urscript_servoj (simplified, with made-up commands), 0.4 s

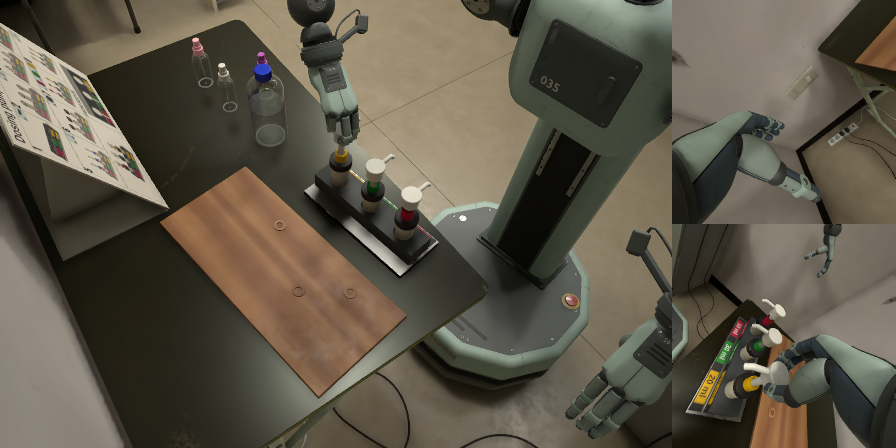R joints 166 56 10 124 23 -31 -92, 401 -233 174, 2 2 -100, 37 93 3, 23, tips 12 21 104, 20 56 105, 5 56 105, -8 35 48. L joints 151 55 43 119 60 1 -32, 486 281 216, 0 0 -100, -100 0 0, 81, tips 13 10 103, 18 -89 104, 3 -89 105, -11 -90 102. Torso joints 631. Base. Camera 845 209 827, -39 -40 -83, -73 69 1
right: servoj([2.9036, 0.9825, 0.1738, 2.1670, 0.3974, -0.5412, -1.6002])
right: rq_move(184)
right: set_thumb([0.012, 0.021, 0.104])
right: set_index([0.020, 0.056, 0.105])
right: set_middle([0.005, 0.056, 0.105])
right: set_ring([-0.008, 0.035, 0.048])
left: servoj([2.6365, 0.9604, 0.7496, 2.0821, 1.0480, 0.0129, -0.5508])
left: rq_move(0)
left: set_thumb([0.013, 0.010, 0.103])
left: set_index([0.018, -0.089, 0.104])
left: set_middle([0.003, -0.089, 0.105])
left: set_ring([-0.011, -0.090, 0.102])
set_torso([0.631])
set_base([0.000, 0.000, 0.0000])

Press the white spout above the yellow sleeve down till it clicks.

right: servoj([2.8959, 0.9898, 0.1672, 2.1791, 0.3951, -0.5066, -1.5873])
right: rq_move(231)
right: set_thumb([0.013, 0.029, 0.102])
right: set_index([0.019, 0.051, 0.104])
right: set_middle([0.005, 0.052, 0.104])
right: set_ring([-0.008, 0.036, 0.047])
set_base([0.000, 0.000, -0.0002])
